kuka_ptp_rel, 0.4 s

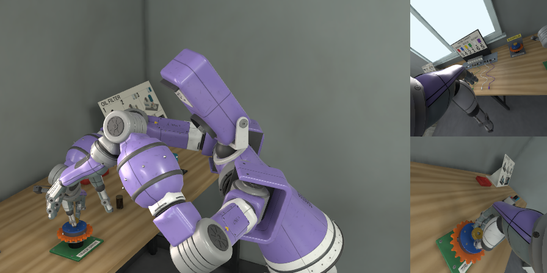R joints 133 11 -116 71 90 -104 149, 578 -119 100, 0 0 -100, -6 -100 0, 23, tips 8 27 124, 25 64 126, 7 67 126, -10 43 56. L joints 136 68 -57 108 86 -104 38, 464 308 377, 0 0 -100, -100 0 0, 96, tips 15 12 123, 21 -106 124, 4 -106 125, -13 -107 122. Torso joints 359. Base. Camera 267 1314 933, -7 -93 -36, -100 7 1

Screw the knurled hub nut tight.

R: PTP_REL {A1 -0.01, A2 -0.02, A3 -0.01, A4 -0.05, A5 0.00, A6 0.01, A7 -0.03}
R: GRIP(35.3)
R: SET_thumb({thumb_x 4.2, thumb_y -5.6, thumb_z 0.1})
R: SET_index({index_x -1.2, index_y 9.5, index_z 0.4})
R: SET_middle({middle_x 0.1, middle_y 5.6, middle_z 0.2})
R: SET_ring({ring_x 0.0, ring_y -1.8, ring_z 6.2})
